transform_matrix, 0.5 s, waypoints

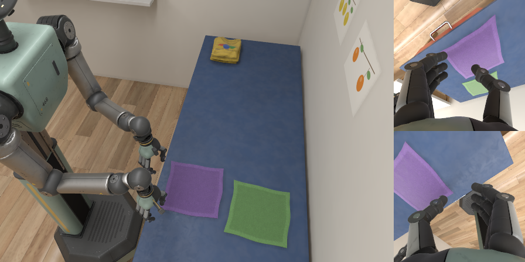R 498 -199 975, 11 3 -99, -62 -78 -9, 47, tips 0 -33 145, 23 31 147, 0 31 147, -23 32 147. L 460 -1 991, 18 -5 -98, 63 78 8, 47, tips 0 33 145, 23 -31 147, 0 -32 147, -23 -31 147. Base. Camera 722 -693 2071, -8 64 -77, 99 13 0
right matrix: 0.780 -0.615 0.111 0.498 -0.622 -0.783 0.031 -0.199 0.068 -0.093 -0.993 0.975; gripper: 0.047; thumb: 0.000 -0.033 0.145; index: 0.023 0.031 0.147; middle: 0.000 0.031 0.147; ring: -0.023 0.032 0.147
left matrix: -0.759 0.626 0.179 0.460 0.629 0.776 -0.047 -0.001 -0.168 0.077 -0.983 0.991; gripper: 0.047; thumb: 0.000 0.033 0.145; index: 0.023 -0.031 0.147; middle: 0.000 -0.032 0.147; ring: -0.023 -0.031 0.147
base: 0.000 0.000 0.000

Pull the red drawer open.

right matrix: 0.982 -0.107 0.156 0.453 -0.106 -0.994 -0.015 -0.184 0.156 -0.002 -0.988 0.954; gripper: 0.045; thumb: 0.000 -0.032 0.145; index: 0.023 0.030 0.147; middle: 0.000 0.030 0.147; ring: -0.023 0.029 0.147
left matrix: -0.982 0.126 0.141 0.502 0.125 0.992 -0.014 0.058 -0.141 0.003 -0.990 0.998; gripper: 0.045; thumb: 0.000 0.032 0.145; index: 0.023 -0.030 0.147; middle: 0.000 -0.031 0.147; ring: -0.023 -0.030 0.147
